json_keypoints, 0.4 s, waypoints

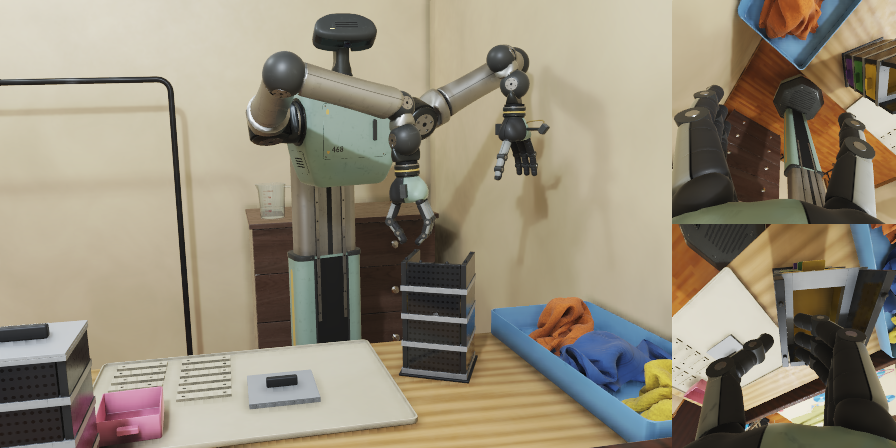R 465 -13 317, 5 4 -100, 69 72 6, 24, tips 0 -21 144, 23 20 146, 0 20 146, -23 20 146. L 384 358 444, 0 0 -100, 34 -94 0, 126, tips 0 76 145, 23 -74 147, 0 -74 147, -23 -74 147. Base. Camera 1734 -778 607, -90 40 -17, 41 91 -3
{"right": {"points": [459.1, -17.8, 436.7, 449.7, -28.7, 315.6, 479.7, 2.6, 318.2], "thumb": [0.0, -21.4, 144.4], "index": [23.0, 19.8, 146.2], "middle": [0.0, 19.8, 146.0], "ring": [-23.0, 20.1, 146.4]}, "left": {"points": [384.1, 358.0, 563.6, 409.1, 288.9, 443.8, 359.6, 426.4, 443.4], "thumb": [0.0, 75.7, 144.9], "index": [23.0, -74.0, 146.6], "middle": [0.0, -74.0, 146.6], "ring": [-23.0, -74.0, 146.6]}, "base": [0.0, 0.0, 0.000]}

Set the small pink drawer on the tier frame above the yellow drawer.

{"right": {"points": [458.0, -18.9, 437.1, 448.5, -29.8, 315.9, 478.9, 1.9, 318.7], "thumb": [0.0, -21.3, 144.3], "index": [23.0, 20.1, 146.2], "middle": [0.0, 19.9, 145.9], "ring": [-23.0, 20.4, 146.4]}, "left": {"points": [382.9, 356.9, 564.3, 407.8, 287.8, 444.6, 358.3, 425.3, 444.1]}, "base": [-23.9, -55.5, 0.094]}
